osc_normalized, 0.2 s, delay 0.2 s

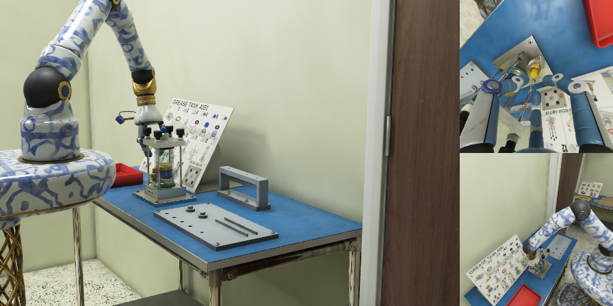R 438 237 120, 0 -22 -98, 86 50 -11, 27, tips 0 -22 146, 18 11 146, -19 10 147. Base. Camera -328 -1491 472, 51 84 -19, 85 -52 0

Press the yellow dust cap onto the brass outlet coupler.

[-0.002, 0.114, 0.155, 0.000, 0.000, 0.000, 0.53, 0.000, 0.000, 0.000, 0.000, 0.000, 0.000, 0.000, 0.000, 0.000, 0.000, 0.000, 0.000]
